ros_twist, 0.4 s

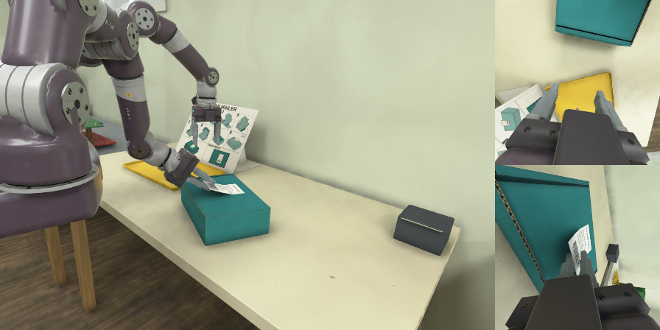R 454 21 113, 79 -19 -58, 57 -13 81, 14. L 565 233 183, -1 1 -100, -98 22 1, 70. Base. Camera 36 -696 451, 58 75 -32, 80 -60 5

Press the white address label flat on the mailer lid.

right_twist: {linear: {x: -0.019, y: 0.004, z: 0.019}, angular: {x: 0.00, y: 0.00, z: 0.00}}
right_gripper: {position: 0.014}
left_twist: {linear: {x: 0.000, y: 0.000, z: 0.000}, angular: {x: 0.00, y: 0.00, z: 0.00}}
left_gripper: {position: 0.070}
cmd_vel: {linear: {x: 0.000, y: 0.000}, angular: {z: 0.000}}
